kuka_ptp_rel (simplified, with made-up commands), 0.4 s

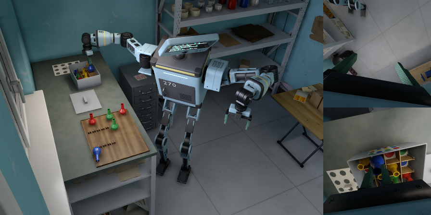R joints 112 133 -87 75 90 -92 -18, -17 -791 144, 0 0 -100, 64 77 0, 21. L joints 21 111 12 112 113 -90 25, 378 456 262, 0 0 -100, 0 100 0, 110. Torso joints 439. Base. Camera 1674 485 1376, -72 -27 -64, -38 93 3

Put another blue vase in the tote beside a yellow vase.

R: PTP_REL {A1 3.36, A2 -0.10, A3 -7.11, A4 -0.17, A5 -1.05, A6 5.10, A7 0.04}
R: GRIP(0.2)
